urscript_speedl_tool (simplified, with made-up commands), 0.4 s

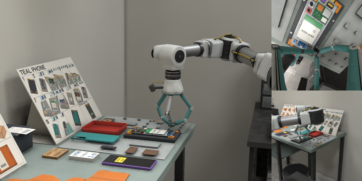R 141 463 1572, 0 100 1, 30 -1 95, 19, tips 0 -14 166, 14 8 167, -15 8 167. Base. Camera 476, 0 19 98, 100 0 0

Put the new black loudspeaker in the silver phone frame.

speedl(in_tool([-0.007, -0.027, 0.010, 0.01, 0.00, 0.02]), a=5)
rq_move(249)
set_thumb([0.000, 0.000, 0.000])
set_index([0.000, 0.000, 0.000])
set_middle([0.000, 0.000, 0.000])
set_base([0.000, 0.000, 0.000])
